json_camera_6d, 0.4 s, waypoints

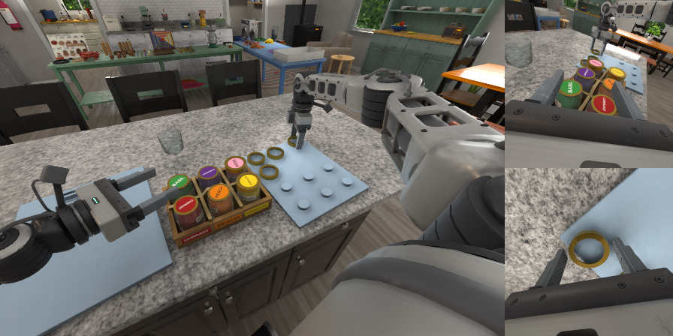R 164 -107 725, 0 75 67, 7 66 -74, 74. L -190 30 397, 63 -40 66, 77 42 -48, 77. Base. Head -35 42. Camera 426, 0 -75 -66
{"right": {"position": [0.164, -0.107, 0.725], "rotation": [0.997, -0.047, 0.057, 0.074, 0.664, -0.744], "gripper": 0.074}, "left": {"position": [-0.190, 0.030, 0.397], "rotation": [0.086, -0.813, -0.575, 0.769, 0.421, -0.481], "gripper": 0.077}, "base": [0.000, 0.000, 0.000], "head": [-0.613, 0.727]}

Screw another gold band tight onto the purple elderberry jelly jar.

{"right": {"position": [0.164, -0.107, 0.725], "rotation": [0.997, -0.053, 0.052, 0.074, 0.663, -0.745], "gripper": 0.046}, "left": {"position": [-0.190, 0.030, 0.397], "rotation": [0.086, -0.813, -0.575, 0.769, 0.421, -0.481], "gripper": 0.077}, "base": [0.000, 0.000, 0.000], "head": [-0.612, 0.727]}
